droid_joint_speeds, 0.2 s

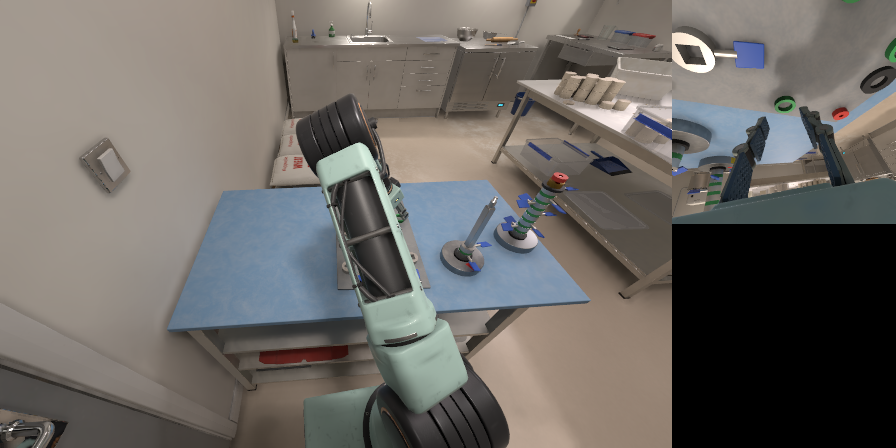R joints -18 51 -34 94 -10 22 68, 639 -199 72, 28 -50 -82, 87 49 0, 54. Torso joints 341. Base. Camera 1 123 680, 70 -10 -71, -15 -99 0

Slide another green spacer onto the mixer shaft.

[0.07, 0.09, 0.04, -0.08, 0.02, -0.02, -0.01, 0.61, 0.000, 0.000, 0.000, 0.00]
